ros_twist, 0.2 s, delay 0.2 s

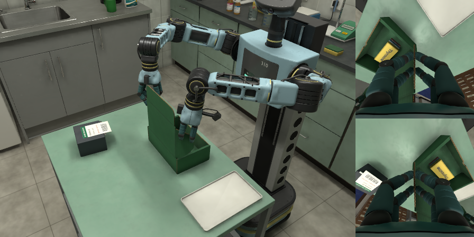R 563 -137 186, 10 10 -99, -70 71 0, 0, tips 19 -7 130, 19 6 130, -19 7 130, -19 -6 130. L 563 129 187, 11 -9 -99, 70 71 1, 0, tips 19 6 131, 19 -7 130, -19 -7 130, -19 6 130. Base. Camera 1005 769 850, -43 -68 -60, -84 54 0

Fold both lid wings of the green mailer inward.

right_twist: {linear: {x: -0.025, y: 0.037, z: -0.004}, angular: {x: 0.02, y: -0.10, z: -0.97}}
right_gripper: {position: 0.000}
right_thumb: {thumb_x: 0.000, thumb_y: 0.000, thumb_z: 0.000}
right_index: {index_x: 0.000, index_y: 0.000, index_z: 0.000}
right_middle: {middle_x: 0.000, middle_y: 0.000, middle_z: 0.000}
right_ring: {ring_x: 0.000, ring_y: 0.000, ring_z: 0.000}
left_twist: {linear: {x: -0.021, y: -0.033, z: -0.005}, angular: {x: -0.02, y: -0.08, z: 0.97}}
left_gripper: {position: 0.000}
left_thumb: {thumb_x: 0.000, thumb_y: 0.000, thumb_z: 0.000}
left_index: {index_x: 0.000, index_y: 0.000, index_z: 0.000}
left_middle: {middle_x: 0.000, middle_y: 0.000, middle_z: 0.000}
left_ring: {ring_x: 0.000, ring_y: 0.000, ring_z: 0.000}
cmd_vel: {linear: {x: 0.000, y: 0.000}, angular: {z: 0.00}}
